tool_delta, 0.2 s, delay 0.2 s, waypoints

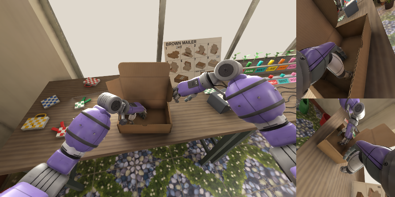R 161 395 389, 0 94 34, -100 0 0, 26, tips 15 26 125, 21 68 125, 4 68 125, -13 68 122. L -53 514 355, 0 100 1, -77 0 -64, 52, tips 15 -14 124, 21 -80 125, 4 -80 125, -13 -80 122. Base. Head -1 45. Camera 531, 0 70 71, 100 0 0

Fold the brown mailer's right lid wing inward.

R514545495502519529501t500500500i500500500m500501500r500501500 L501500508500500500497t500496500i500499500m500501500r500499500 B500500500
